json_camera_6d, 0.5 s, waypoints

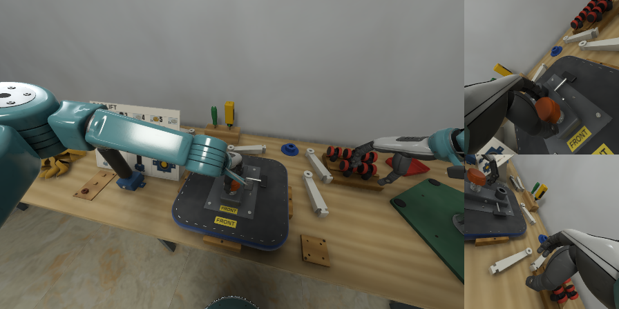R 378 46 426, 0 72 69, -38 -64 67, 54, tips 15 12 124, 24 81 126, 7 82 125. L 1 81 492, 0 73 69, -32 65 -69, 62, tips 15 -8 125, 24 -85 126, 7 -85 126. Base. Camera 1340, 0 -72 -69
{"right": {"position": [0.378, 0.046, 0.426], "rotation": [-0.924, 0.265, -0.275, -0.382, -0.640, 0.667], "gripper": 0.054, "thumb": [0.015, 0.012, 0.124], "index": [0.024, 0.081, 0.126], "middle": [0.007, 0.082, 0.125]}, "left": {"position": [0.001, 0.081, 0.492], "rotation": [0.946, 0.224, -0.236, -0.325, 0.648, -0.689], "gripper": 0.062, "thumb": [0.015, -0.008, 0.125], "index": [0.024, -0.085, 0.126], "middle": [0.007, -0.085, 0.126]}, "base": [0.000, 0.000, 0.000]}

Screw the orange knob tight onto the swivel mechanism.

{"right": {"position": [0.379, 0.047, 0.426], "rotation": [-0.924, 0.264, -0.276, -0.382, -0.640, 0.667], "gripper": 0.054, "thumb": [0.016, 0.012, 0.124], "index": [0.024, 0.081, 0.126], "middle": [0.007, 0.082, 0.125]}, "left": {"position": [0.000, 0.081, 0.492], "rotation": [0.704, -0.492, 0.512, 0.710, 0.489, -0.506], "gripper": 0.059, "thumb": [0.015, -0.012, 0.125], "index": [0.024, -0.084, 0.126], "middle": [0.007, -0.082, 0.125]}, "base": [0.000, 0.000, 0.000]}
